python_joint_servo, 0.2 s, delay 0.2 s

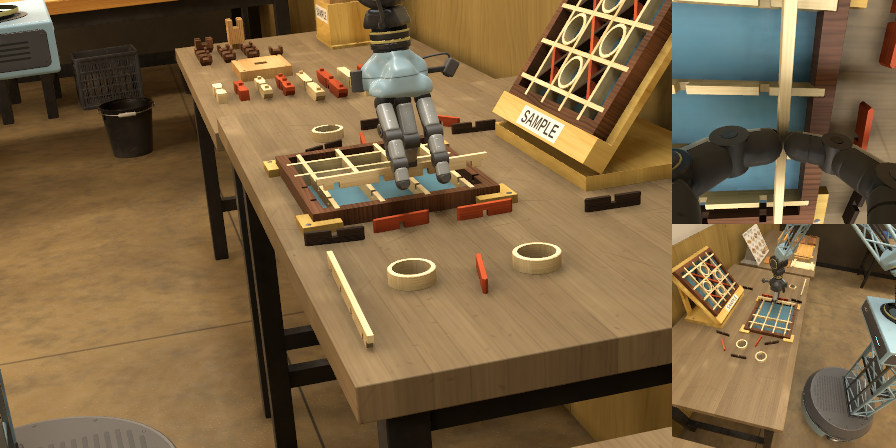R joints 18 49 -14 103 13 27 57, 642 -333 64, 0 -9 -100, -8 -99 9, 1, tips 0 -14 158, 30 108 169, 0 10 160, -30 108 169. Torso joints 625. Camera 142 -1736 508, 25 91 -34, 95 -30 -9
arm.servo_j([0.306, 0.860, -0.238, 1.802, 0.220, 0.465, 0.996])
arm.gripper.move(0.001)
arm.move_thumb(0.000, -0.014, 0.158)
arm.move_index(0.030, 0.108, 0.169)
arm.move_middle(0.000, 0.010, 0.160)
arm.move_ring(-0.030, 0.108, 0.169)
torso.move(0.625)

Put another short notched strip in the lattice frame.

arm.servo_j([0.294, 0.871, -0.230, 1.830, 0.230, 0.434, 1.002])
arm.gripper.move(0.000)
arm.move_thumb(0.000, -0.011, 0.156)
arm.move_index(0.030, 0.107, 0.170)
arm.move_middle(0.000, 0.006, 0.158)
